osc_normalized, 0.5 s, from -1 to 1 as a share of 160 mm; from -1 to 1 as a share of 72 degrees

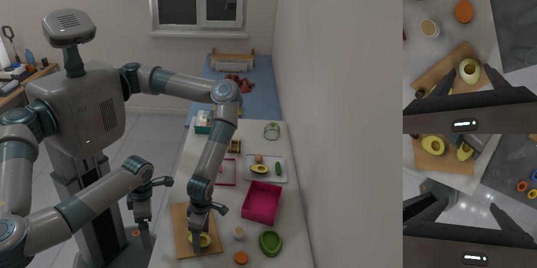R 481 -138 176, 0 0 -100, 70 -71 0, 128. L 578 17 43, 0 0 -100, 32 -95 0, 87. Base. Camera 1018 -550 989, -50 66 -56, 80 59 -2

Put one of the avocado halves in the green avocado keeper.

[0.000, 0.000, 0.000, 0.000, 0.000, 0.000, -1.00, -0.002, 0.000, 0.000, 0.000, 0.000, 0.000, 0.07, 0.000, 0.000, 0.000]
